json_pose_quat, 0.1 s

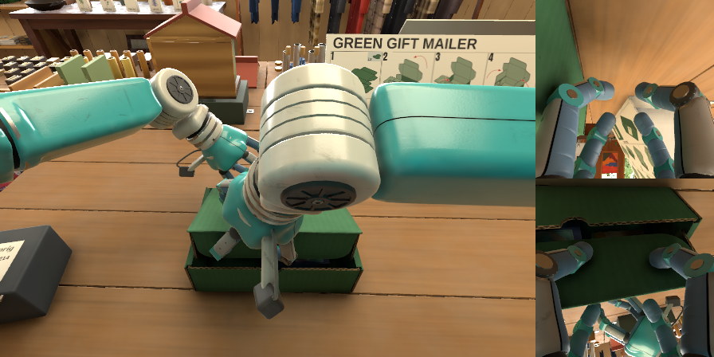R 374 26 114, 39 25 -89, 58 68 45, 66, tips 0 -45 123, 37 0 122, 0 34 122, -45 0 122. L 541 16 57, 10 -62 -78, 61 66 -44, 30, tips 0 22 123, 22 0 123, 0 -21 123, -22 0 123. Base. Head 0 42. Camera 159 0 395, 74 0 -67, 0 -100 0
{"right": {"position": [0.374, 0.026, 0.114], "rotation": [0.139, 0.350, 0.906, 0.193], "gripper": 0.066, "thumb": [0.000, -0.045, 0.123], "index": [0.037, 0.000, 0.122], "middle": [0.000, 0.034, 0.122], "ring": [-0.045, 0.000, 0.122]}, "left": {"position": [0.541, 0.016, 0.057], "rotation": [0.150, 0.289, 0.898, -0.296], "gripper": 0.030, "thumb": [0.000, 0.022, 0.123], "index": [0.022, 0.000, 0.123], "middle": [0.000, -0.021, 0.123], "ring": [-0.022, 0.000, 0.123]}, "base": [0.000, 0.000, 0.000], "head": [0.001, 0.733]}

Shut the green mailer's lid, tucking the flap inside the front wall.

{"right": {"position": [0.375, 0.026, 0.112], "rotation": [0.132, 0.352, 0.906, 0.196], "gripper": 0.071, "thumb": [0.000, -0.045, 0.124], "index": [0.040, 0.000, 0.122], "middle": [0.000, 0.040, 0.123], "ring": [-0.040, 0.000, 0.122]}, "left": {"rotation": [0.150, 0.288, 0.898, -0.296], "index": [0.022, 0.000, 0.124]}}
